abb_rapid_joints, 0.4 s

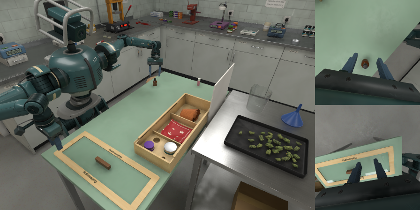R joints 113 85 -97 126 -79 101 -48, 327 -357 171, 0 0 -100, -100 0 0, 36. L joints 90 121 -86 120 -74 86 -63, 232 476 119, 13 -25 -96, -88 -47 0, 56. Torso joints 404. Base. Camera 971 -550 763, -46 66 -59, 82 57 0
T_ROB_R: MoveAbsJ [113.2,85.1,-97.5,125.5,-79.1,101.4,-48.4], vmax, fine, tool0;
T_ROB_R: g_MoveTo 36.5;
T_ROB_L: MoveAbsJ [90.1,121.1,-86.2,120.4,-73.5,86.0,-62.8], vmax, fine, tool0;
T_ROB_L: g_MoveTo 56.3;
Set_torso [404.0];
Set_base [0.0,0.0,0.0];

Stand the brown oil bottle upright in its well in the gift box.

T_ROB_R: MoveAbsJ [113.3,85.1,-97.4,125.5,-79.0,101.4,-48.4], vmax, fine, tool0;
T_ROB_L: MoveAbsJ [89.4,125.1,-90.1,116.5,-76.3,84.0,-69.4], vmax, fine, tool0;
